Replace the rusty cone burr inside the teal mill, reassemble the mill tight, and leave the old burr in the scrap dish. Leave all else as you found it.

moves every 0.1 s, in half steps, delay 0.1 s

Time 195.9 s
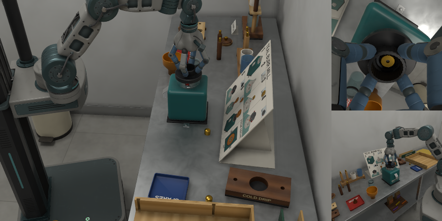C539 R519712569499600500406499535051t500466656i535500657m500535657r465500657e450638551

R494500501
R495498498
R496498495
R500500496
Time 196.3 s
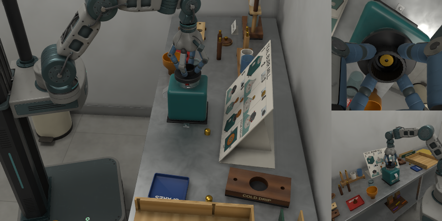C539 R518712569500600500406500535051t500466656i535500657m500535657r465500657e449637551

R502500495
R505498496
R504498498
R505500502
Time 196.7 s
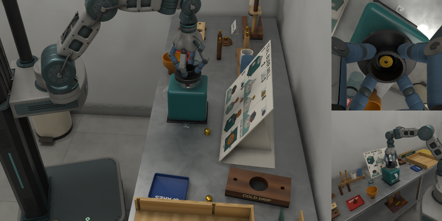C539 R518712568500600500406500535051t500466656i535500657m500535657r465500657e449637550

R503500503
R499500503
R496498502
hold
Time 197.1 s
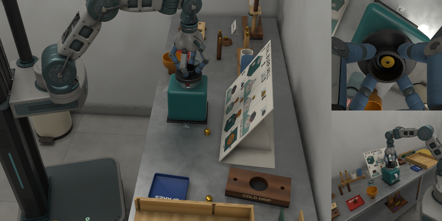C539 R519713568500600500406500535051t500466656i535500657m500535657r465500657e449637551

hold
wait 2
R500500500
R500504500
R500508500
